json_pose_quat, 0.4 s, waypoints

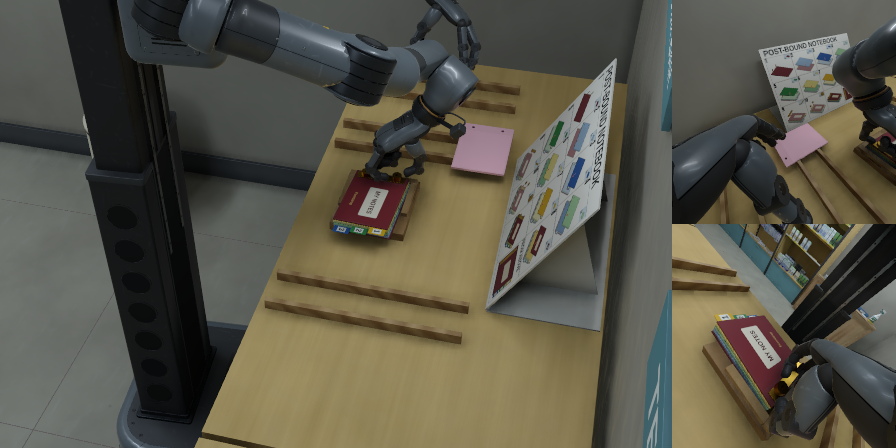R 382 50 47, 1 0 -100, -97 -24 -1, 16, tips 18 24 108, 26 69 109, 6 44 74, -13 40 66. L 435 298 158, -17 -45 -88, -96 27 5, 96, tips 17 12 122, 29 -105 124, 6 -107 125, -18 -107 121. Base. Camera 552 -1443 1288, -14 73 -67, 98 17 -2
{"right": {"position": [0.382, 0.050, 0.047], "rotation": [0.003, -0.788, 0.616, -0.004], "gripper": 0.016, "thumb": [0.018, 0.024, 0.108], "index": [0.026, 0.069, 0.109], "middle": [0.006, 0.044, 0.074], "ring": [-0.013, 0.040, 0.066]}, "left": {"position": [0.435, 0.298, 0.158], "rotation": [0.212, 0.591, -0.768, 0.129], "gripper": 0.096, "thumb": [0.017, 0.012, 0.122], "index": [0.029, -0.105, 0.124], "middle": [0.006, -0.107, 0.125], "ring": [-0.018, -0.107, 0.121]}, "base": [0.000, 0.000, 0.000]}

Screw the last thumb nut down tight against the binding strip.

{"right": {"position": [0.382, 0.048, 0.047], "gripper": 0.009, "thumb": [0.018, 0.029, 0.108], "index": [0.026, 0.063, 0.109], "middle": [0.006, 0.044, 0.075], "ring": [-0.013, 0.040, 0.067]}, "left": {"rotation": [0.211, 0.591, -0.768, 0.129], "thumb": [0.017, 0.013, 0.122], "middle": [0.006, -0.107, 0.124], "ring": [-0.018, -0.106, 0.121]}}
